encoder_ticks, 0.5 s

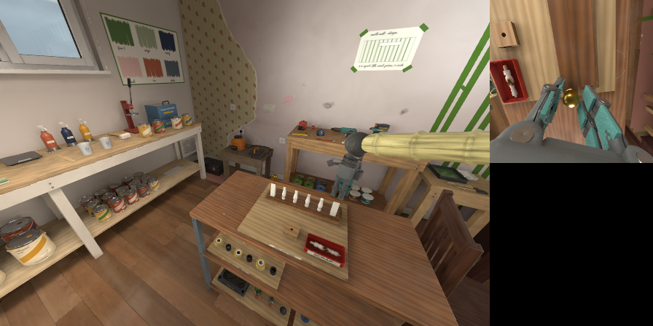R joints 124 33 50 91 -61 -72 -12, 814 -187 952, 0 1 -100, 83 -56 -1, 35. Torso joints 532. Camera 136 28 1408, 83 28 -47, 32 -95 0
3459,2427,2621,3086,1359,1229,1907,35,532

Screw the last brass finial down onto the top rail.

3409,2457,2705,3087,1299,1178,1274,35,531
